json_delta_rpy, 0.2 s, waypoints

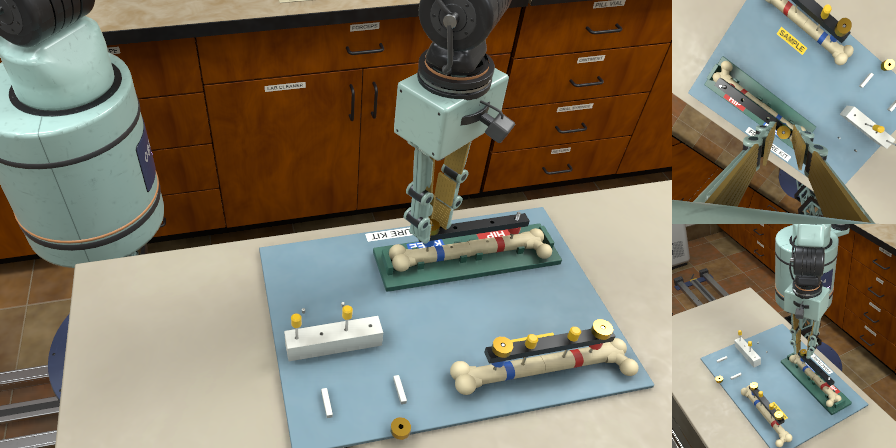R 595 -437 113, 0 0 -100, -86 -51 0, 34. Base. Camera 330 -1070 775, 13 69 -71, 98 -18 1

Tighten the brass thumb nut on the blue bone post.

{"arm": {"position": {"x": 0.1, "y": 0.1, "z": -0.1}, "rotation": {"roll": 0.0, "pitch": 0.0, "yaw": -0.2}}, "base": {"forward": 0.2, "left": 0.0, "turn_left": 0.0}}
